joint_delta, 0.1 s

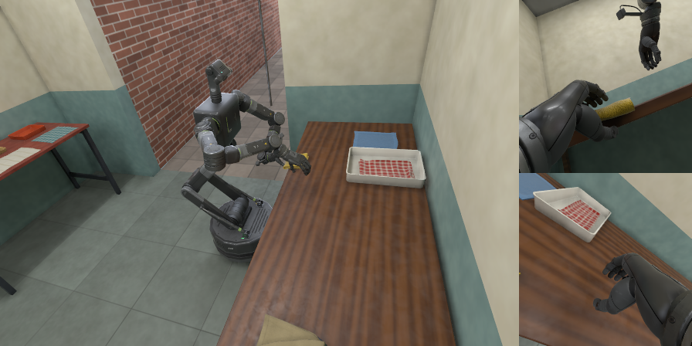R joints 103 57 -106 112 53 -54 71, 542 -226 123, 10 10 -99, 99 0 11, 55, tips 15 12 124, 21 82 125, 4 82 126, -13 82 121, -27 84 110. L joints 53 26 -116 103 -72 -90 126, 423 1 9, 87 -37 -33, -35 0 -94, 57, tips 15 -11 124, 21 -83 125, 4 -83 125, -12 -83 122, -27 -86 109. Torso joints 251. Base. Camera 818 -1388 986, -33 75 -58, 94 31 -13

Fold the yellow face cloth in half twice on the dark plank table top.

R500500500500500500500501t500500500i500500500m500500500r500499500l500500500 L500499498501500497499491t500491500i500505500m500502500r500504500l500506500
